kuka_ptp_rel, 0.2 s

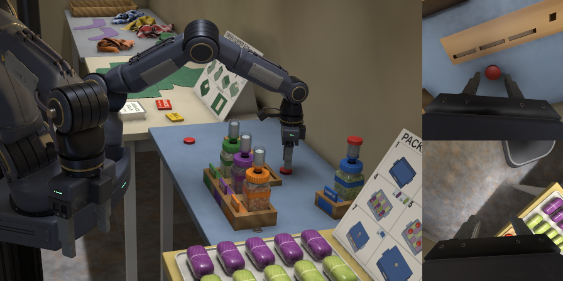R joints 37 7 2 86 -17 75 -19, 353 -502 237, 0 0 -100, 24 97 0, 76. L joints -12 61 -52 66 28 62 -20, 590 335 39, 0 0 -100, -17 98 0, 53. Torso joints 502. Base. Camera 727 -1217 742, -22 90 -39, 97 25 3

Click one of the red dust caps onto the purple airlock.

L: PTP_REL {A1 0.73, A2 1.13, A3 0.80, A4 0.35, A5 0.39, A6 -1.66, A7 -0.24}
